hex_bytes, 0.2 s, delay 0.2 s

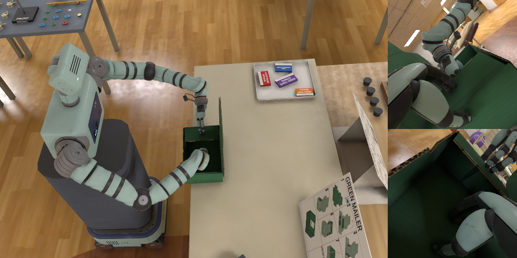R -118 1504 910, 0 100 1, 17 -1 99, 43, tips 13 12 105, 17 68 106, 4 67 105. L -118 1432 1047, 2 91 -41, -4 41 91, 45, tips 13 -11 104, 18 -68 106, 3 -69 105. Base. Camera 1519, -9 80 59, 99 11 0

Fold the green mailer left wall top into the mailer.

80080080080080080073680080080080A7F180680080080080481C8616947FB804B22800800800800800800800800800800800800
